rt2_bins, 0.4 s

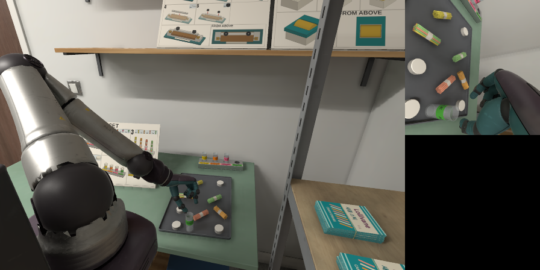R 370 -101 109, -20 -45 -87, 91 -42 1, 23, tips 15 20 125, 15 74 126, 7 43 74, -10 40 66, -22 39 59. Base. Camera -158 -270 612, 89 21 -40, 23 -97 1

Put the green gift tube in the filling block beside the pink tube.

0 126 128 127 127 128 127 192 128 128 128 128 128 128 128 128 128 128 128 128 128 128 128 128 128 128
